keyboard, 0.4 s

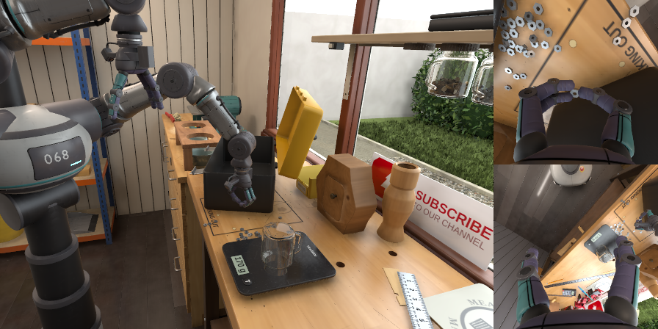R -183 104 510, 0 100 0, 46 0 89, 83, tips 0 -50 96, 8 49 97, -8 49 97. L -4 407 728, 0 100 0, -79 0 61, 4, tips 0 8 84, 8 -7 84, -8 -8 85. Camera 462, 1 37 93, 100 -3 0

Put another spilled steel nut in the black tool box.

L> r71 w36 x3 thumb 0 -1 0 index 0 1 0
